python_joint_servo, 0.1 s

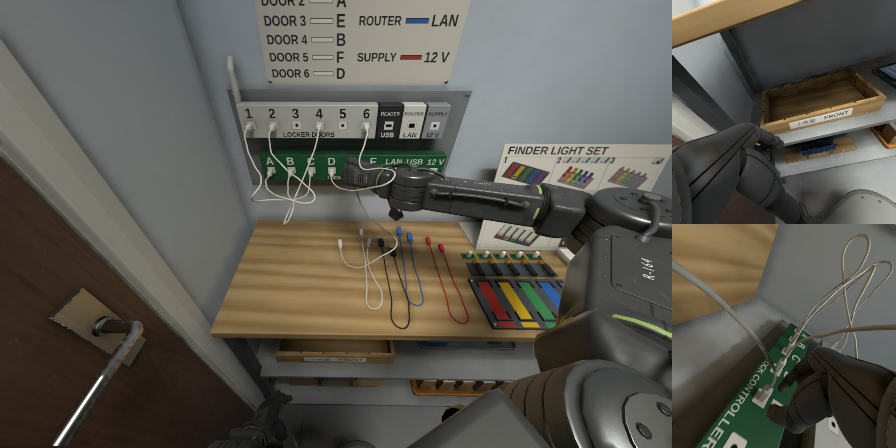R joints 97 74 -100 117 13 -31 -1, 611 -302 1046, 89 -41 -21, 42 91 0, 10, tips 13 23 104, 13 54 105, 6 37 54, -9 36 49, -19 35 44. L joints -29 4 -26 126 0 -69 23, 265 17 661, -24 -32 -92, -97 13 20, 81, tips 13 10 103, 18 -89 104, 3 -90 105, -11 -90 102, -24 -88 86. Torso joints 646. Base. Head -24 40. Camera 130 -36 1325, 70 -31 -64, -41 -91 0
right.servo_j([1.701, 1.284, -1.749, 2.050, 0.218, -0.549, -0.023])
right.gripper.move(0.010)
right.move_thumb(0.013, 0.023, 0.104)
right.move_index(0.013, 0.054, 0.105)
right.move_middle(0.006, 0.037, 0.054)
right.move_ring(-0.009, 0.036, 0.049)
right.move_little(-0.019, 0.035, 0.044)
left.servo_j([-0.505, 0.063, -0.451, 2.205, 0.000, -1.197, 0.400])
left.gripper.move(0.081)
left.move_thumb(0.013, 0.010, 0.103)
left.move_index(0.018, -0.089, 0.104)
left.move_middle(0.003, -0.090, 0.105)
left.move_ring(-0.011, -0.090, 0.102)
left.move_little(-0.024, -0.088, 0.086)
torso.move(0.646)
base.move(0.000, 0.000, 0.000)
head.move(-0.420, 0.699)

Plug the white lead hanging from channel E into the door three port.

right.servo_j([1.751, 1.475, -1.758, 2.182, 0.323, -0.507, -0.145])
right.gripper.move(0.012)
right.move_thumb(0.013, 0.022, 0.104)
right.move_index(0.013, 0.056, 0.105)
right.move_middle(0.006, 0.037, 0.058)
right.move_ring(-0.008, 0.034, 0.052)
right.move_little(-0.018, 0.034, 0.047)
left.servo_j([-0.505, 0.063, -0.452, 2.205, -0.002, -1.197, 0.401])
head.move(-0.419, 0.699)
